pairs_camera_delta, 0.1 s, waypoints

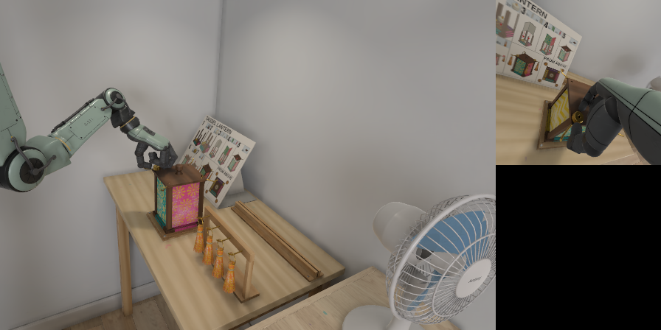R -310 15 1087, -6 92 39, 99 2 11, 17, tips 22 31 128, 23 82 130, 8 53 82, -13 49 74. Base. Camera 660, 10 -92 -39

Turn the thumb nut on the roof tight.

position x=+1 y=+1 z=+1 rotation rx=+0.3 ry=-2.5 rz=-1.1 grip=+1 thumb thumb_x=+0 thumb_y=-1 thumb_z=+0 index index_x=+0 index_y=+0 index_z=+0 middle middle_x=+0 middle_y=+0 middle_z=+5 ring ring_x=+0 ring_y=+0 ring_z=+4 | base forward=+0 left=+0 turn_left=+0.0
